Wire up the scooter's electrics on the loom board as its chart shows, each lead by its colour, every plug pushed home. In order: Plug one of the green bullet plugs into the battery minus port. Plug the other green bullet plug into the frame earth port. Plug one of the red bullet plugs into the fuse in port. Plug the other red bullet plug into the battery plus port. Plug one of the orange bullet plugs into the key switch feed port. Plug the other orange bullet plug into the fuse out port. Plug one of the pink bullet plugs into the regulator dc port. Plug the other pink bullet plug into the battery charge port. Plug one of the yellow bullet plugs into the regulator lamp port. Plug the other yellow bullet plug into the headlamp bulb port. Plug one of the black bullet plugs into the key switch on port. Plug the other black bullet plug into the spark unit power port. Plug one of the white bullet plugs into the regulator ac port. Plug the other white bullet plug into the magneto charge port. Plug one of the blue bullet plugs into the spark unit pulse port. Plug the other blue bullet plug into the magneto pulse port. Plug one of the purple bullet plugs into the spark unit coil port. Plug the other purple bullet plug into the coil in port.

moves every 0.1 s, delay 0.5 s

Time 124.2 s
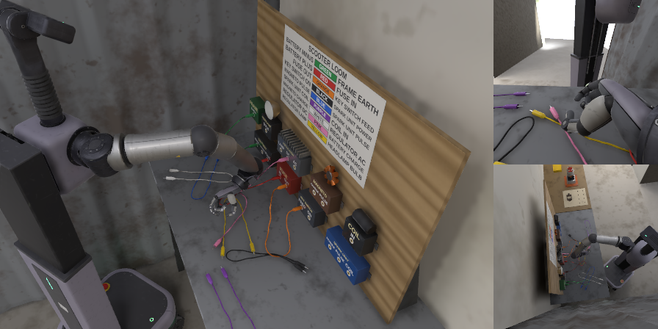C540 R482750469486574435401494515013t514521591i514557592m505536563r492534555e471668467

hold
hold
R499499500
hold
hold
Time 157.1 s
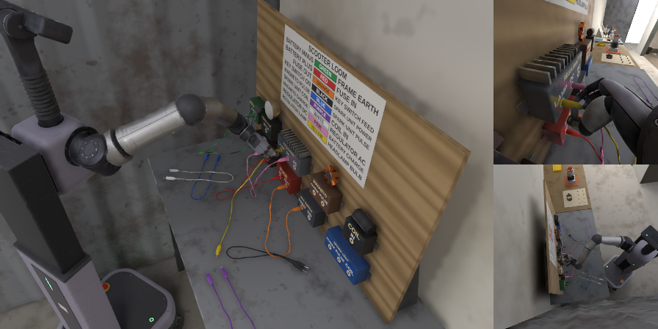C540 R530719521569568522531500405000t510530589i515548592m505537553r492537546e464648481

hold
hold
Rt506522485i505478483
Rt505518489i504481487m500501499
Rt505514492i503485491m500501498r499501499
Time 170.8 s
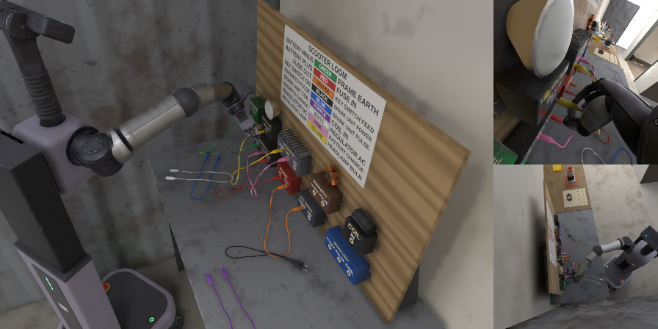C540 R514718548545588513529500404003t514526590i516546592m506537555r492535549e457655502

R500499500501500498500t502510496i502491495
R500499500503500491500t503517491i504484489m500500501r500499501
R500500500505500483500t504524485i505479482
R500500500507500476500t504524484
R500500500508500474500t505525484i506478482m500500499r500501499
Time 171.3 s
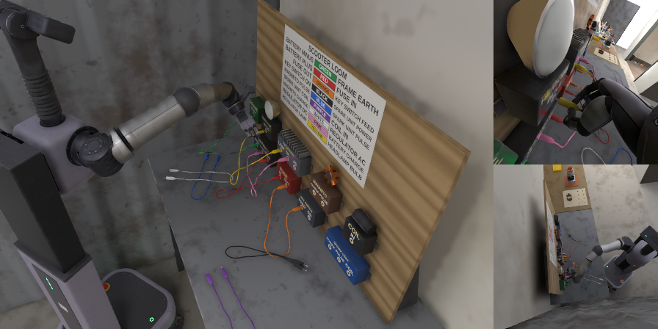C540 R514718548545588513529500404003t514527590i516546592m506538553r492536547e457655502

R501500501506500480500i506478481
R504499503504500487500t505525483i506477480
R506499504
R508499505
R508499505
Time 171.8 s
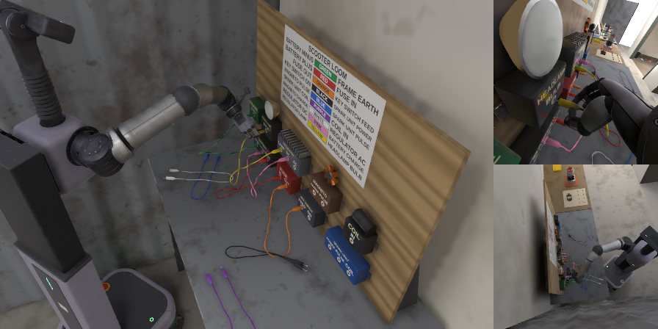C540 R514718548564574519529499404002t513528590i515546592m506538553r492536547e456653501

R509499505
R511500506
R512500507
hold
hold
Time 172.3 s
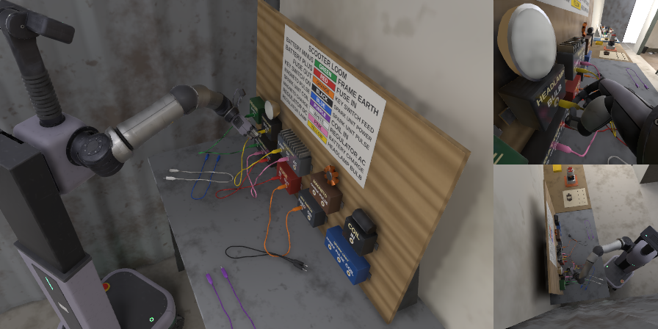C540 R516718549570569521529499404001t513528590i515546593m506538553r492536547e455654503

hold
hold
hold
hold
R502499501
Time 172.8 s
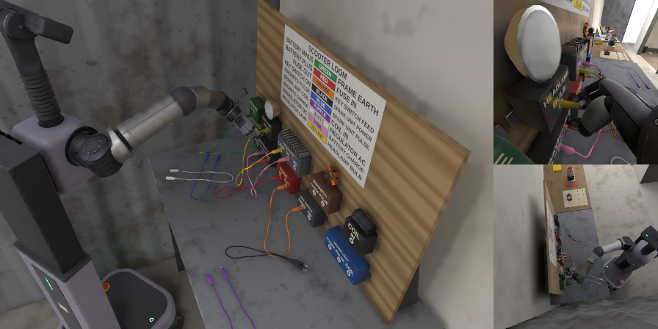C540 R518718550570568520528499404001t511529590i515546593m506538553r492536547e455655504

R499499499
R497499498
R497499498500500500500
R497499498
Rt506523485i506477481
Rt505520488i505480485m500500499r500500499
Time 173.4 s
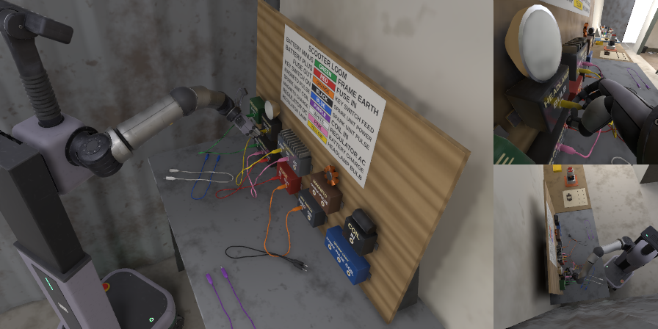C540 R517718550570568521529499404001t511529590i515546593m506538553r492536547e455655504

Rt505516492i504484489
Rt504513494i503486491
hold
Rt504514493
hold
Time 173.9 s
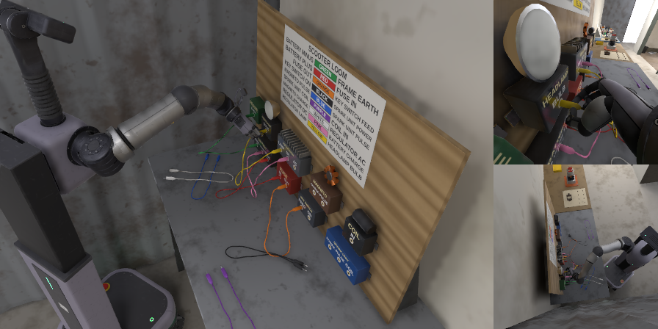C540 R517718550570569521529499404001t512528590i515546593m506538552r492536546e455654503

hold
hold
hold
hold
hold
Rm500500501r500500501
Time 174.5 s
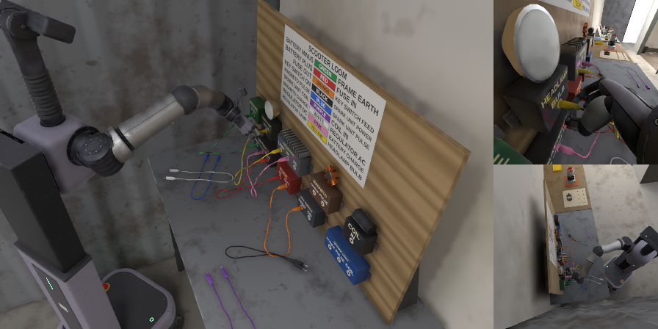C540 R517718549570569521529499404002t512527591i516545593m506538552r492536546e455654503

Rt503511495i502491493m500499503r500499503
Rt503505498i501499497m500499505r500499505
Rt502501500i499505499m500498507r500498507
Ri499505499m500499507r500499505
Rt502501500i499504500m499500505r500499506
R498497499m499501503r500499505
R494493497
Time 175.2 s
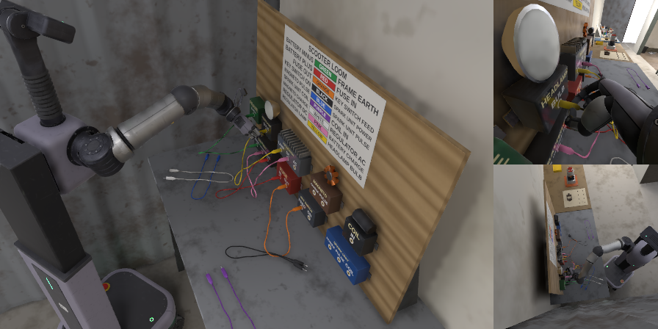C540 R517718549570569521529499404002t512527591i516546592m506537554r492536548e455654503

R486486495t502502499m500501502
R471476490i500499500
R457468485r500500499
R445468481t499500500r500500498
R439474477
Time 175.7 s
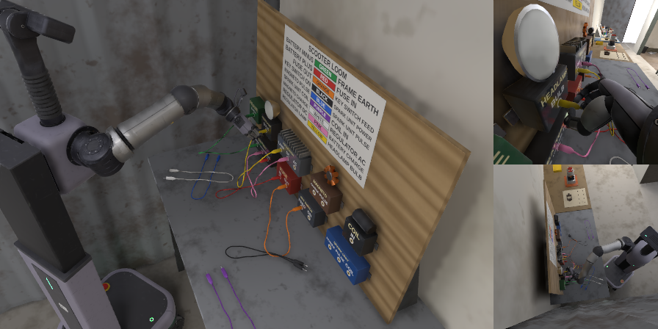C540 R517718550570569521529499404005t514527591i515552592m505536561r492533557e455653503

R439491474
R443506473
R459511480
R475508488
R489504495
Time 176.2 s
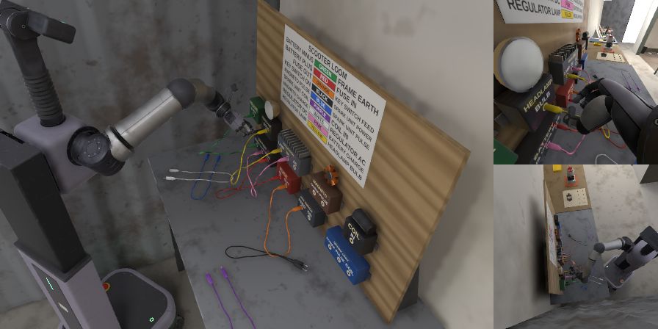C540 R504709545570568521529500404003t515528590i515551592m505537563r492533556e454641496

hold
hold
hold
hold
hold
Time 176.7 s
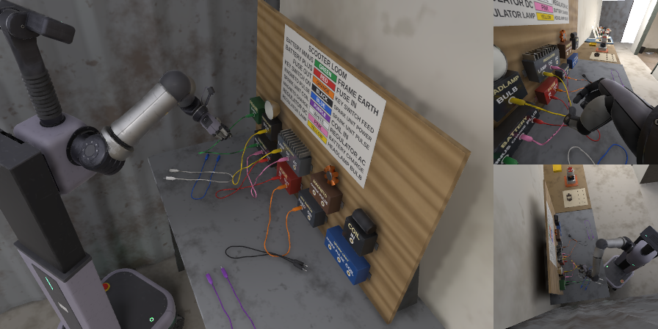C540 R487710537570568521529500404003t515528590i515551592m505537563r492533556e452637493

hold
hold
B499497497
B495487487
B490474472
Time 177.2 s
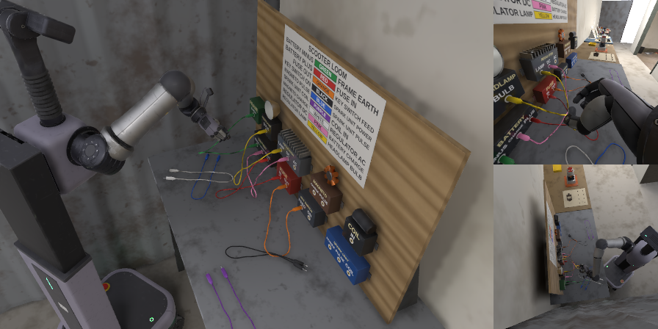C540 R487711537570568521529500404003t515528590i515551592m505537563r492533556e452637494

B485460458
B481450448
B477444442
B476442439
B477444439
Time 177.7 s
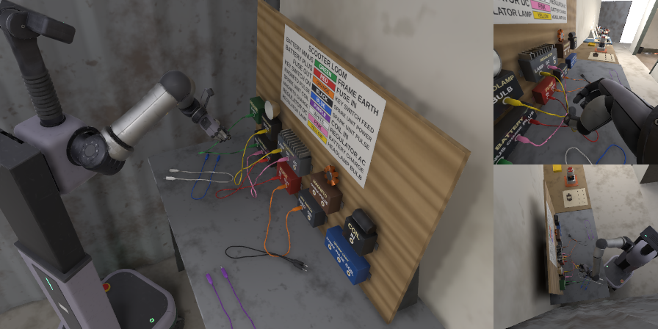C540 R491711529571568518525499403003t515528590i515551592m505537563r492533556e456637486

B479449444
B482457454
B487468466
B493482480
hold
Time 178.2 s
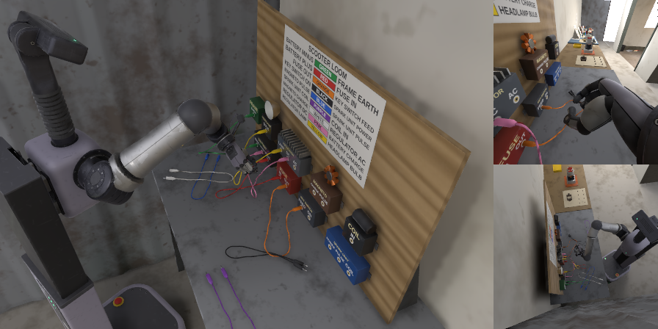C540 R516711479573568505507500400003t515528590i515551592m505537563r492533556e474637440

hold
hold
hold
hold
hold
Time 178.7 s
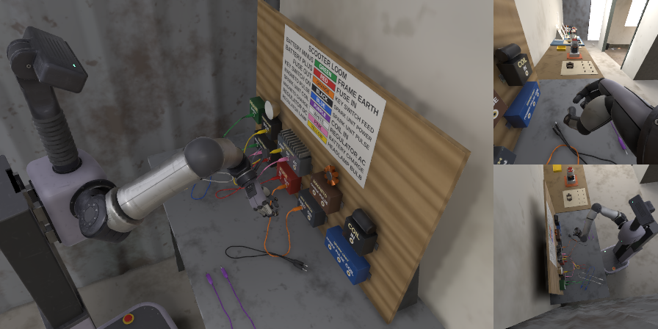C540 R526711442573568496494500400003t515528590i515551592m505537563r492533556e479637415

hold
hold
R505507496500495501500
R512514490500489503500
R519520485500479505500
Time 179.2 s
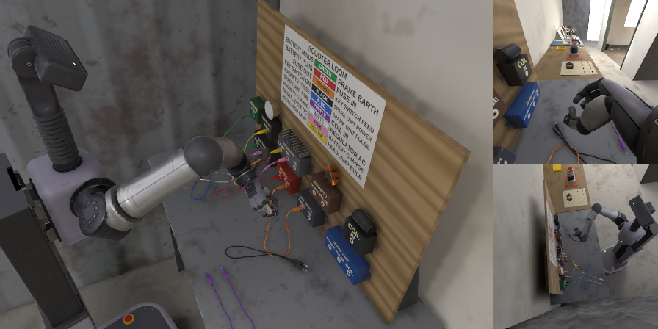C540 R526711444573568495494500400003t515528590i515551592m505537563r492533556e479637415

R521522483499470508500
R521521483498464509500
R519520484497461510500
R518519486496460509500
R518519487496460509500
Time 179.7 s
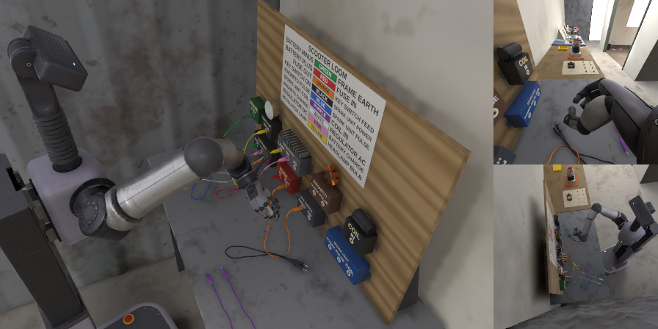C540 R529714442571570502503500400003t515528590i515551592m505537563r492533556e480638412

R518519488495460508500
R517518488494460508500
R517518488493460507500
R517517489492460506500
R516517490491460505500
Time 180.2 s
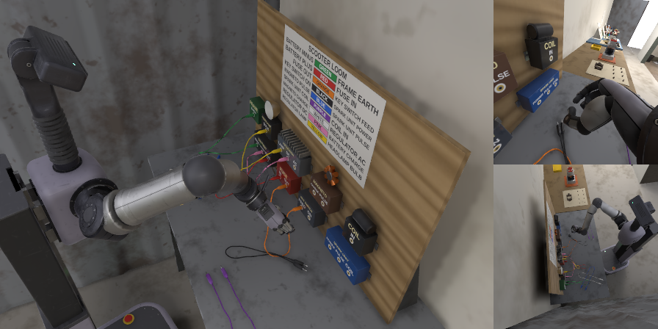C540 R537722437556578528546499411003t515528590i515551592m505537563r492533556e480638395

R516517490491461504500
R515517491491461503500
R515517491490461503500
R514518492490461502500
R514518493490460501500
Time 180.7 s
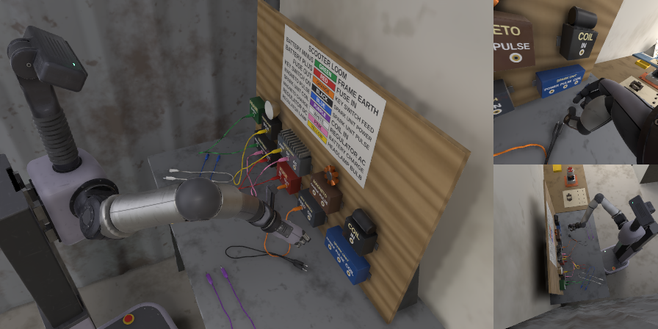C540 R543729433528585544584500446003t515528590i515551592m505537563r492533556e479641383

R513519493490460499500
R513520493490460498500
R512521493490460497500
R511522494490460496500
R509524495491461495500
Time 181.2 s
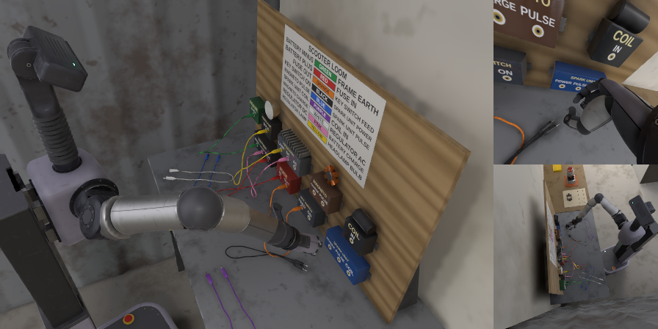C540 R548736430502592540600499496003t515528590i515551592m505537563r492533556e481645382

R508526495492462495500
R505527496493467495500
R503526497495473495500
R501518499497482497500
R499510500
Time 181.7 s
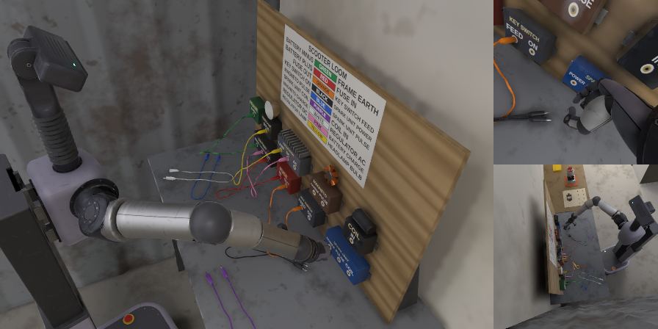C540 R553745427487596524588500547003t515528590i515551592m505537563r492533556e486658382

hold
hold
hold
hold
hold
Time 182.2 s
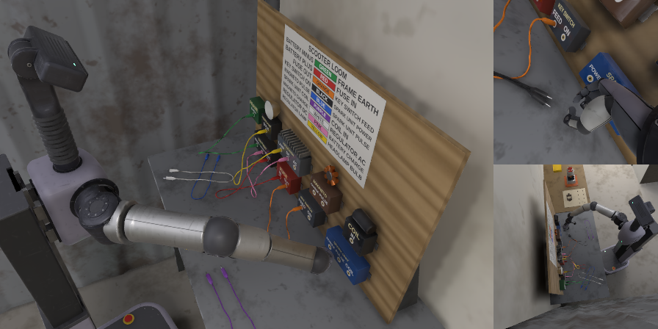C540 R555754425486598511564500577003t515528590i515551592m505537563r492533556e488671386

hold
R500498501
hold
hold
R500499501
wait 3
R488513508500500499500
